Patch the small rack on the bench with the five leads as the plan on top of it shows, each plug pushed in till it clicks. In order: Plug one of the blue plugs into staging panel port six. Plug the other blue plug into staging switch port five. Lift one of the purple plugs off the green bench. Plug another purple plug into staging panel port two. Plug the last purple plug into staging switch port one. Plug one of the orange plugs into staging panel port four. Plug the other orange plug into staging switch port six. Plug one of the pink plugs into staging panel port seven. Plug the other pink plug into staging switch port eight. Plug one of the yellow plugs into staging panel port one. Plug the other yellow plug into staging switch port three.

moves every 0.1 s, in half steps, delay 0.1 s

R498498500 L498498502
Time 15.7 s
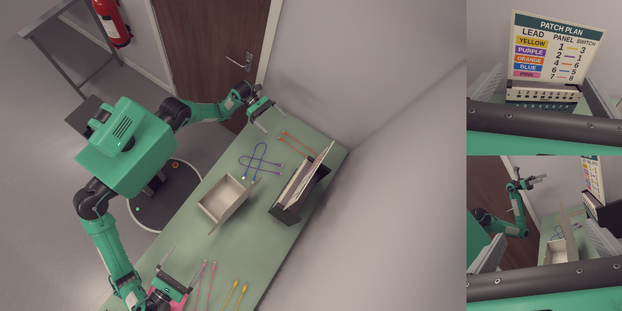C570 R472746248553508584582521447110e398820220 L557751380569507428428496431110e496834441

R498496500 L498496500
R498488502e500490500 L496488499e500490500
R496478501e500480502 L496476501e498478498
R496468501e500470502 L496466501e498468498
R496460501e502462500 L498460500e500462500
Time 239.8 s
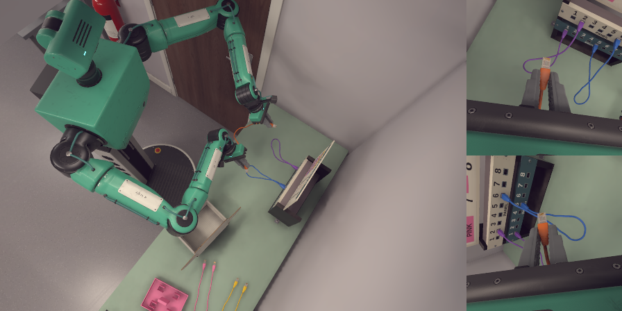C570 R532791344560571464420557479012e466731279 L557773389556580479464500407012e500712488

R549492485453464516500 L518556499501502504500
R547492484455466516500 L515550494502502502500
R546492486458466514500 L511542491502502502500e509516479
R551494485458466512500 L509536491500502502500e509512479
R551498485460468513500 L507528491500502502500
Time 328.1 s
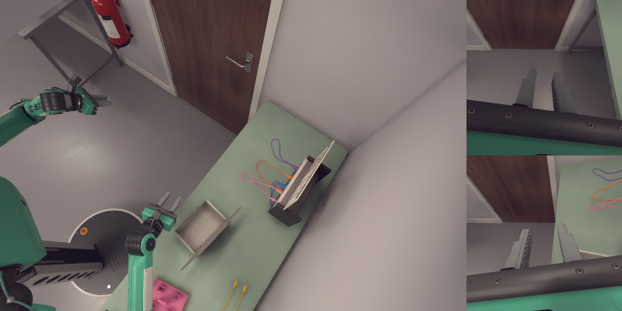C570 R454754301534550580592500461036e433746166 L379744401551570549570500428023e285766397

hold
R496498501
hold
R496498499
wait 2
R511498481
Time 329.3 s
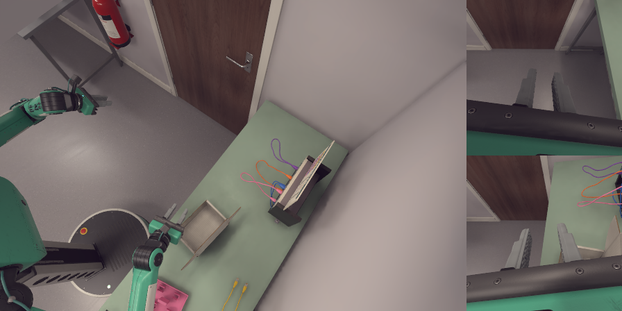C570 R465753285534552579592501460036e428733151 L379744401551570549570500428023e285766397

R564494406496502501500
R564494404496502501500
R564494404494502501500
R566494406494502501500
R566496406496502501500
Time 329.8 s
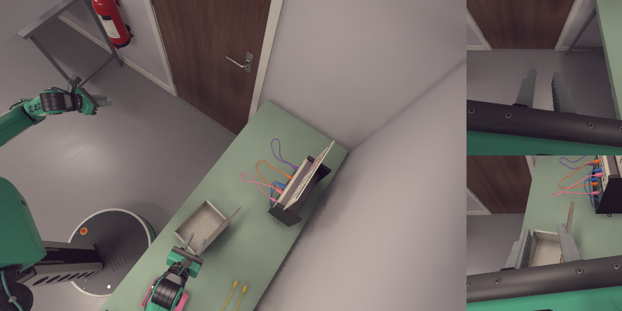C570 R483752258534556576591500459036e418712136 L379744401551570549570500428023e285766397

R564500404494502503500
R564506406494502503500
R564512406494502501500
R561528408494502501500
R557542413494502503500
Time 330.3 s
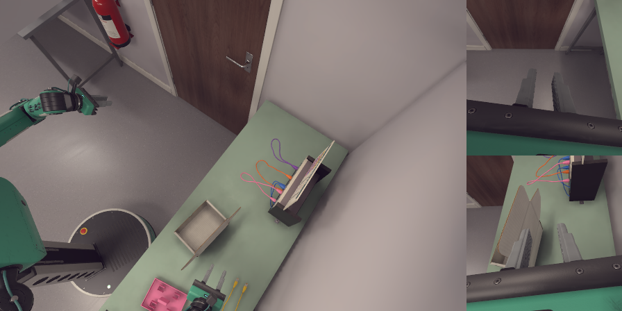C570 R501756232534561572590500457036e413703132 L379744401551570549570500428023e285766397

R551558420494502503500
R546574430494502501500
R539590441494502501500
R529598454494502501500
R519604468494502501500
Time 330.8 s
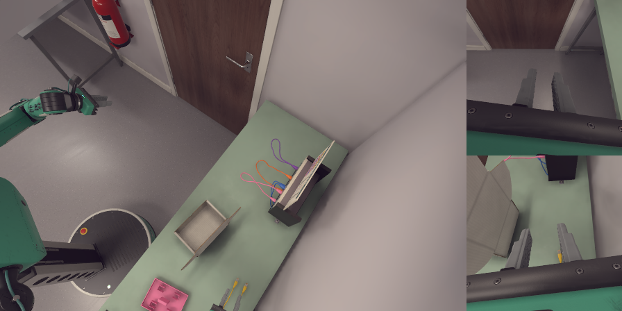C570 R514781212533566568590500456036e416711135 L379744401551571549570500428023e285766397

R511608479494502503500e523554525
R506606487e520554527
R503598494496502499500e517556527
R497594495494502501500e509556523
R496586497
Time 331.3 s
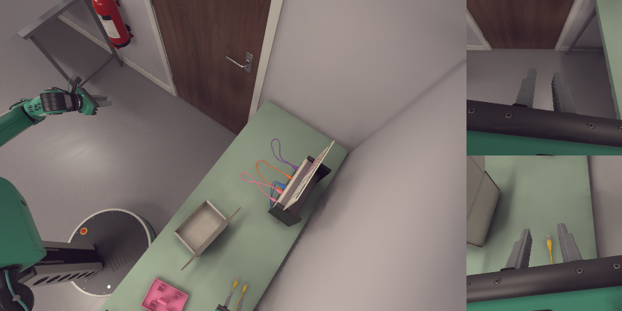C570 R515807210532569565590501455036e421726141 L379744401551571549570500428023e284766397

R498578500496502501500
R498572500
R496566499498502500500
R496560499498502500500
R498550500
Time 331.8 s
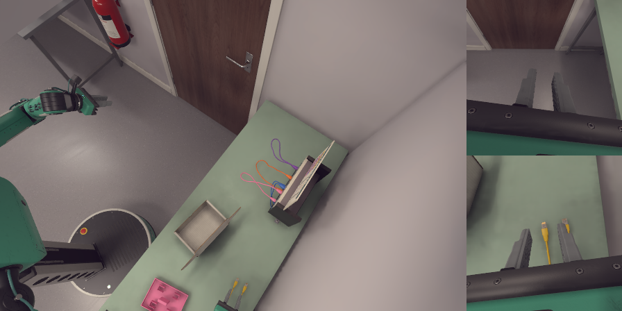C570 R515828210532570563589500454036e422739148 L379744401551571549570500428023e284766397

R498544500498500500500
R496538501
R498530502
R498516500
hold
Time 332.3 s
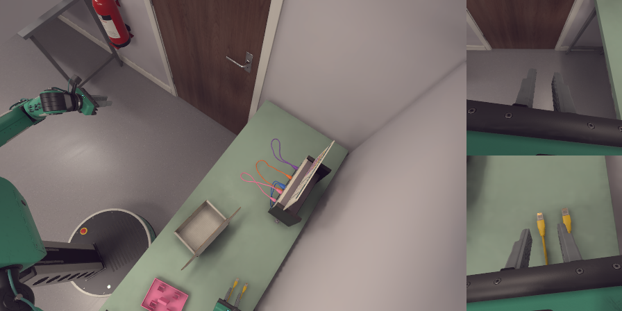C570 R515837210532571563589500455036e422747152 L379744401551571549570500428023e284766397

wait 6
R498496502
hold
hold
hold
R499504506
R500514514
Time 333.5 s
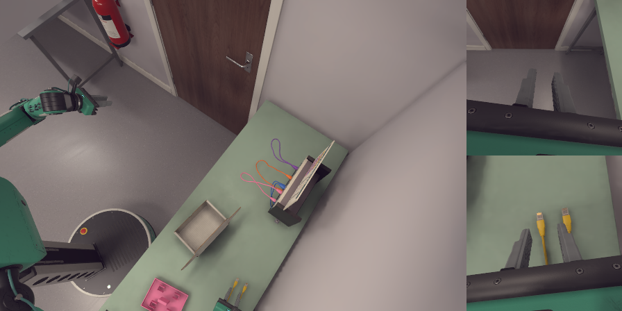C570 R515837210532571563589500454036e423747153 L379744401551570549570500428023e284766397

R500516518500498500500
R500514516
R498514512
R498516512500498500500
R499514510
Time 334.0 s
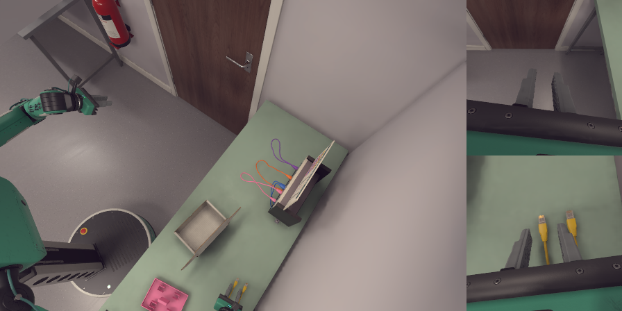C570 R516842214531571563590500455036e424752158 L379744401551571549570500428023e285766397

R499512510
R499512510
R499512508
R499512504
R497510504
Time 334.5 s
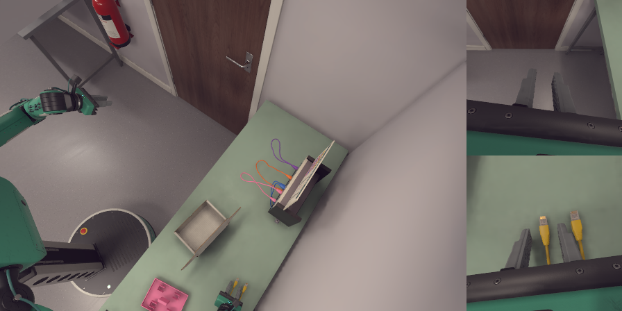C570 R516846216531571564590501456036e424755162 L379744401551571549570500428023e284766397

R498510502
R498508502
hold
hold
R498498500500500500464
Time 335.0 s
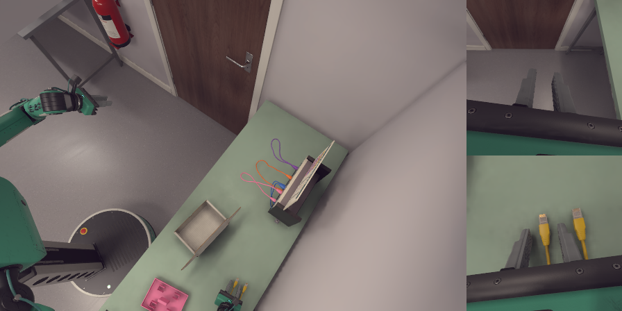C570 R516849217531571564590501456036e424757163 L379744401551570549570500428023e284766397

hold
hold
hold
hold
hold
R495474503
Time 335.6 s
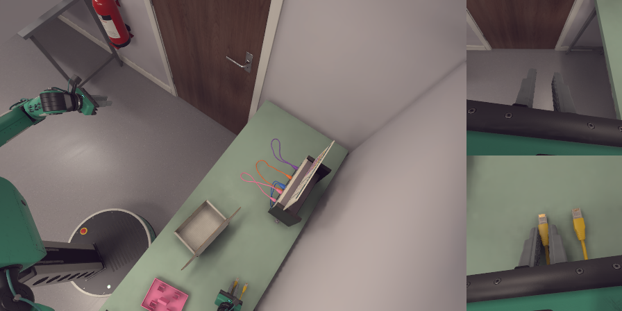C570 R516849217531571564590501456012e424757163 L379744401551571549570500428023e284766397

R491448505
R487424506
R485410508
R484392510
R482382512
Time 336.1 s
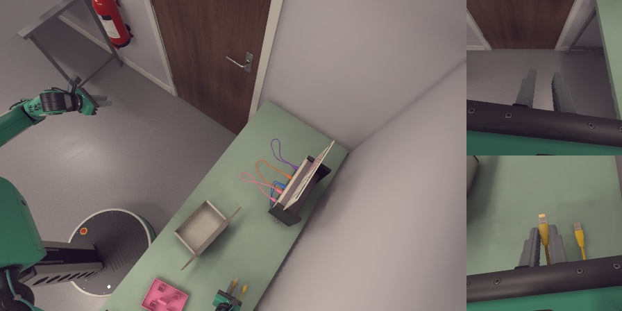C570 R513825219531571563590500456012e424741150 L379744401551570550570500428023e284766397

R480378511
R480378513
R482378512
R482378512
R480378511
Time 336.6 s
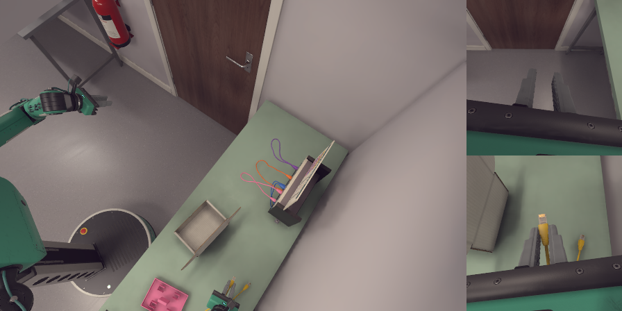C570 R510795222531571563590500456012e421719139 L379744401551570550570500428023e284766397

R480376513
R482376514
R482378512
R480378511
R480378511500498500500
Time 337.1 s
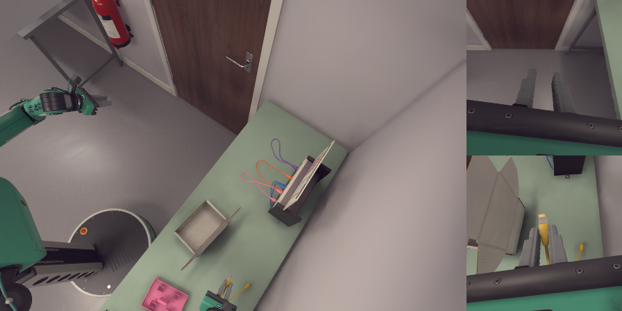C570 R505762225531571563589500455012e415706134 L379744401551570549570500428023e285766397

R480378511
R478380513
R470380514
R457388516
R436398523
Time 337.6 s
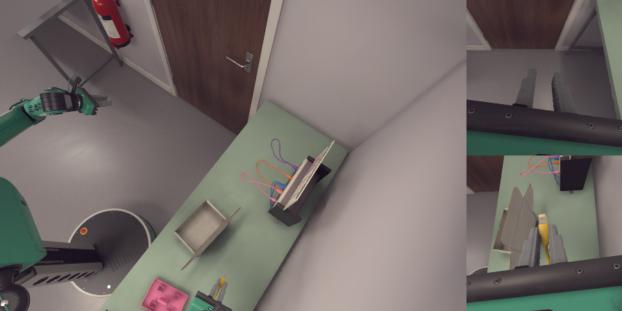C570 R498729229531571563590500456012e413702132 L379744401551571549570500428023e285766397

R418416527
R401436529498502502500
R391458531495506503500e483488490
R388474537492510503500e496502497
R388486547489514505500
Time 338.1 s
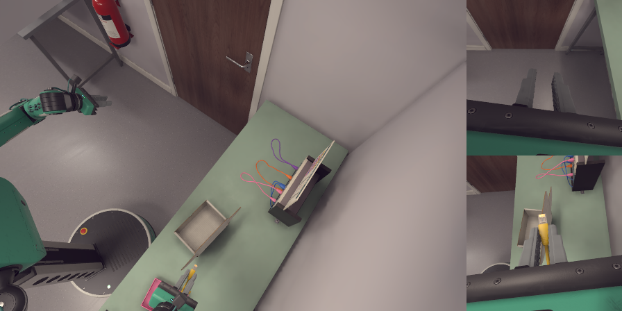C570 R473714238534574558587499451012e407698129 L379744401551570550570500428023e285766397

R404496567487516506500
R426500585489518507500e620576595
R451502602489520507500e639566634
R470504613491522507500e634548666
R485504619493522505500e612530669
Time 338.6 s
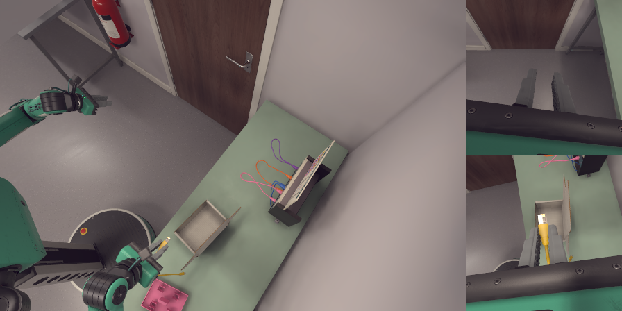C570 R456714265539582542575498434012e437712156 L379744401551571549570500428023e285766397

R496506619496522501500
R504506616500524498500
R512508615503524496500
R518506616507522493500
R520506616510522489500
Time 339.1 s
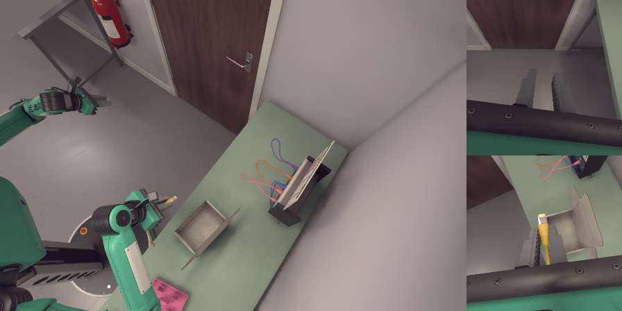C570 R460716298551579534559497419012e454715197 L379744401551571549570500428023e284766397

R520506616510522485500
R520506616512522484500e504478604
R522506616515520482500e499472595
R522504616515520480500e493472596
R522506614513518478500e487464597
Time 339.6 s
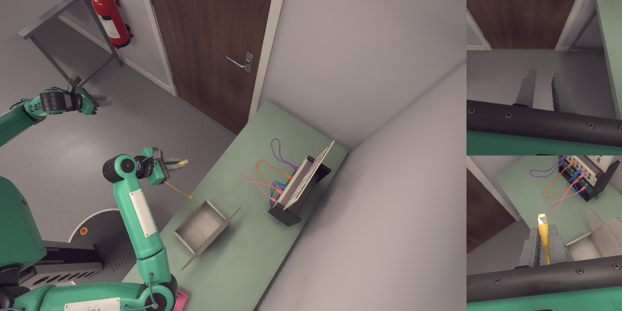C570 R465718328568567529542498409012e454710227 L379744401551571549570500428023e285767397

R522504614511516477500e480454600
R521506610511514481500e472460599
R520504604510512483500e467458594
R519506594506508487500e463478590
R518504587505504493500e462494582
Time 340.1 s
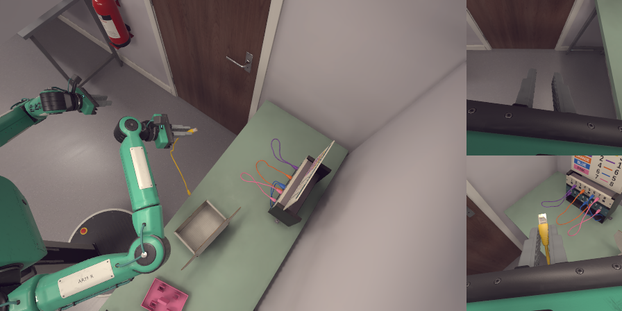C570 R471719359582551524529499404012e447699254 L379744402551570549570500428023e285766397

R515510581
R514508573e460492567
R515508567500500500500e457480563
R514506560
R511504552
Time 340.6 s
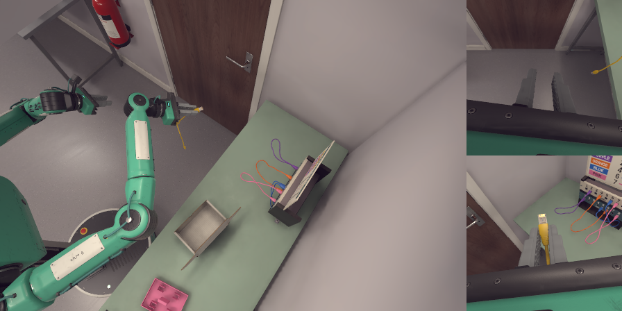C570 R475721381584550523527499404012e436696273 L379744401551571549570500428023e284766397

R510504544
R509504536
R508504529
R504502515
hold
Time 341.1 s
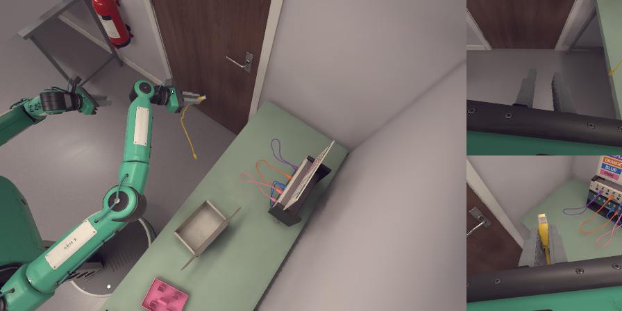C570 R477722390583550523528499404012e428697283 L379744402551571549570500428023e285766397

hold
R501498494
hold
hold
hold
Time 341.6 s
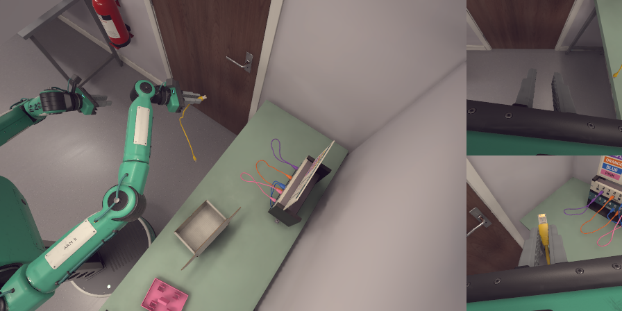C570 R477722390583550524528499404012e428697283 L379744401551571549570500428023e285766397

hold
B504502498
B511505494
B520508490
B527510486
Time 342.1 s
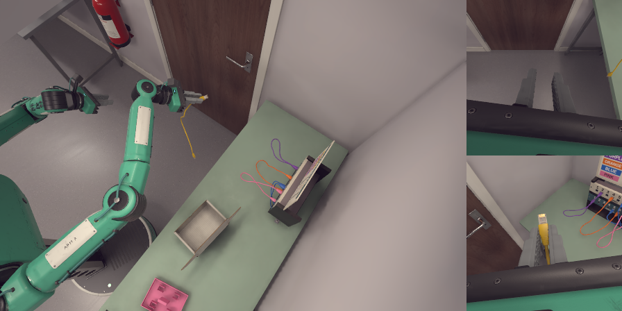C570 R481721390584550522526499404012e430697285 L383744404552570549568500427023e290766401

B535513483
B540516480
B545518477
B548519475
B552520474
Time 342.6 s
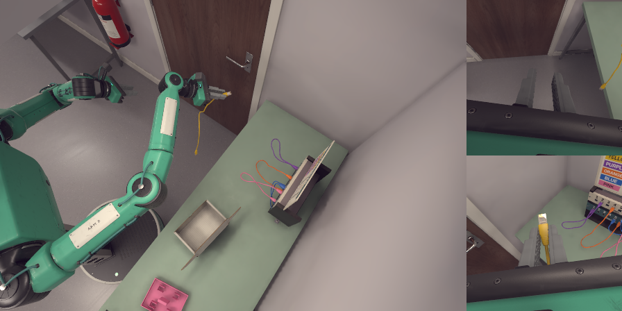C570 R510722397585550515517499402012e447697295 L413744419556570544561500421023e316766422

B553520473
B552520473
B551520473
B548519475
B545517477
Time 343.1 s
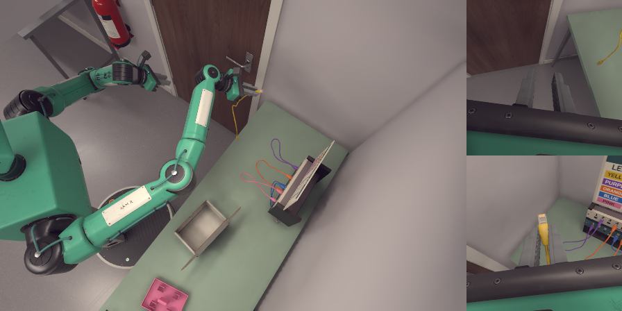C570 R541722400586550506507499400012e469697304 L447745431560571538553500415023e351766444

B540515480
B533513483
B526510487
B519507490
B511505494
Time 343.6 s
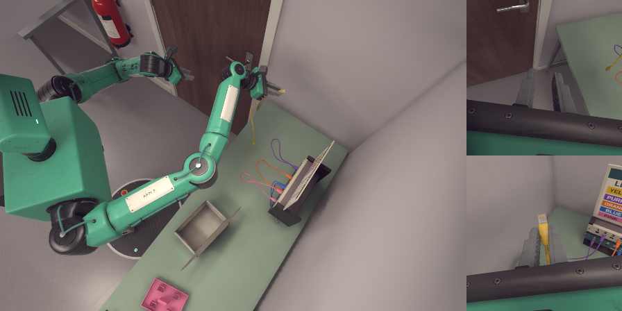C570 R557722400587550502502499400012e482697309 L466745436562571535549500413023e373766456

B504503497
B506505497
B514511492
B524518486
B532524481
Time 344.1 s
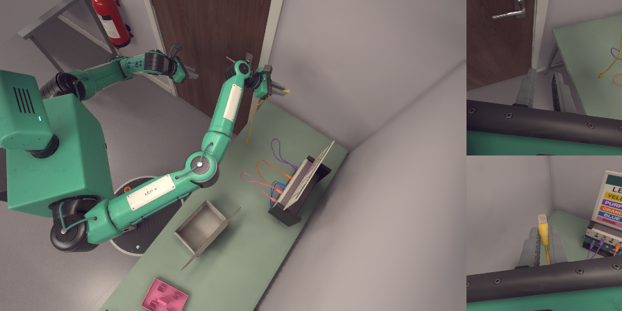C570 R563720400587550499499500400012e486697313 L472744439563570533546500411023e382766462

B539529478
B544533475
B548536472
B551537470
B550536471
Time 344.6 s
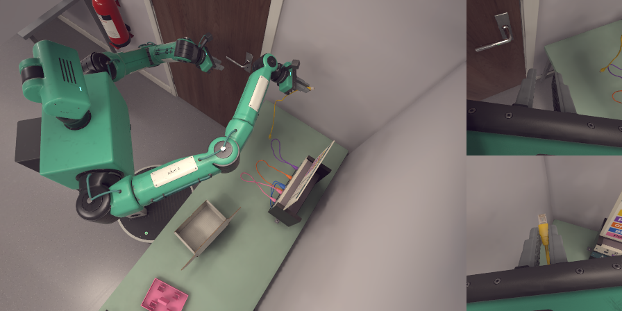C570 R593722405586550489488499401012e504697325 L507744454566571526536500407023e415766484

B551537471
B548536472
B544532475
B538528478
B532524481
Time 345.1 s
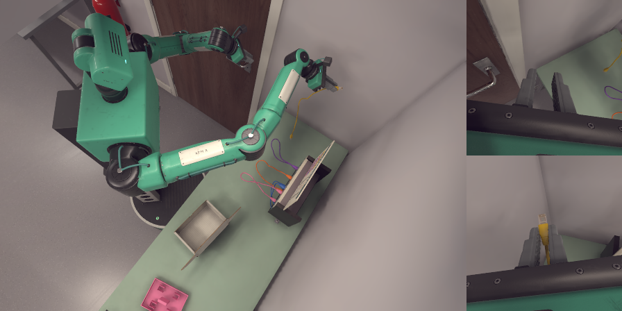C570 R619722407584550481479499402012e523697334 L538745463568571519527500404023e450766502

B524518485
B515512491
hold
hold
hold
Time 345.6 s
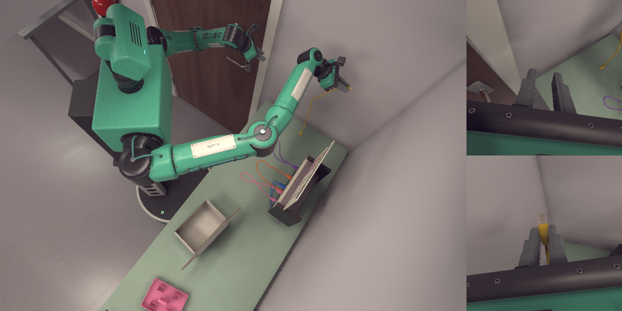C570 R624722406584550479477499403012e529697337 L545744465569571518525500403023e461766507

hold
hold
hold
hold
hold
